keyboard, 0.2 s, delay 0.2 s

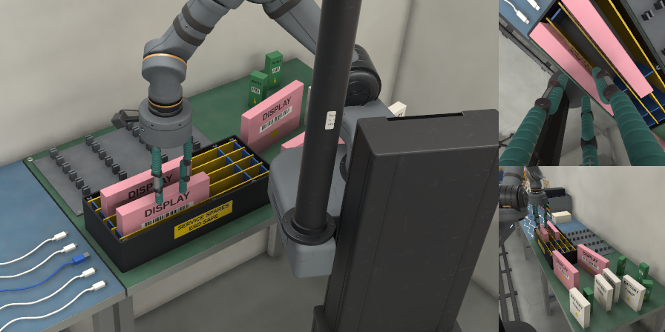R -107 1037 1164, 0 100 0, -60 0 80, 49. Base. Camera 1187, 4 64 77, 100 -6 0

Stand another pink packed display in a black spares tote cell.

> d27 r6 w42 q1 z4
